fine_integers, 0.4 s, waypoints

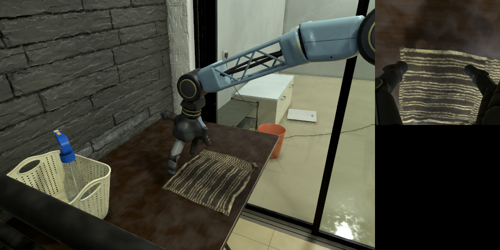R 1051 -103 795, 21 -1 -98, 0 -100 1, 112, tips 0 -71 176, 30 125 157, 0 65 178, -30 124 158. Camera 632 565 1299, 46 -78 -43, -87 -49 -5
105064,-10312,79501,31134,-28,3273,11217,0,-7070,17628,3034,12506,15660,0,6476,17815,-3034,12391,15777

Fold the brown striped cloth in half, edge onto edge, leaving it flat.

106283,-6804,79525,30981,-209,4406,8452,0,-5890,17628,3034,12422,15682,0,4699,17811,-3034,12512,15692
